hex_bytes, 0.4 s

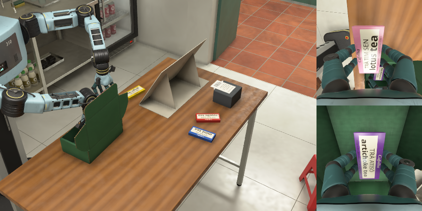R -312 1167 1290, -1 100 0, -86 -1 51, 50, tips 19 -32 131, 19 34 131, -19 33 131, -19 -33 131. L -267 1074 1478, 0 100 -1, 86 0 -51, 49, tips 19 31 130, 19 -34 131, -19 -34 131, -19 32 131. Base. Camera 1984, 0 61 79, 100 0 0

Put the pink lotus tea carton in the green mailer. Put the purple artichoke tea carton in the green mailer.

80380387B800800800AFC800800800800800800800800800800800800800800800800800800B0C800800800800800800800800800800800800800800800
